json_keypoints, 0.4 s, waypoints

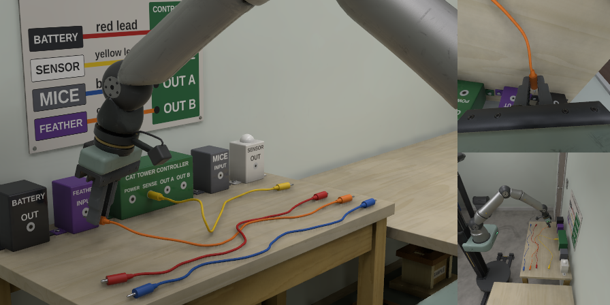R 675 196 55, 27 10 -96, -32 95 0, 12. Base. Camera -251 847 419, 68 -70 -23, -72 -70 0
{"arm": {"points": [642.2, 184.2, 169.5, 680.3, 180.5, 54.7, 669.9, 211.1, 54.8]}, "base": [0.0, 0.0, 0.000]}

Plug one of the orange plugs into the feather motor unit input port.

{"arm": {"points": [674.8, 169.2, 160.5, 709.7, 159.0, 45.7, 709.5, 179.3, 45.7]}, "base": [0.0, -0.1, 0.000]}
